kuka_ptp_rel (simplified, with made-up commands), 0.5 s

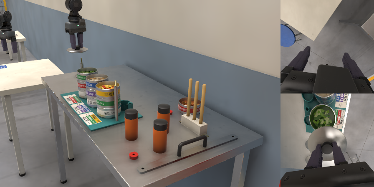R joints 84 72 -112 139 -72 -21 75, 264 -302 275, 0 0 -100, -98 20 0, 30. L joints -29 -5 10 128 4 -99 -15, 257 296 179, 0 0 -100, 0 -100 0, 94. Torso joints 680. Base. Camera -748 -1339 583, 78 50 -38, 54 -84 0

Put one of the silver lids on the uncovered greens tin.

R: PTP_REL {A1 -8.79, A2 7.63, A3 -3.39, A4 -10.63, A5 14.20, A6 -3.65, A7 -21.95}
R: GRIP(0.0)
L: PTP_REL {A1 -0.06, A2 0.00, A3 -0.06, A4 -0.01, A5 0.00, A6 0.05, A7 0.05}
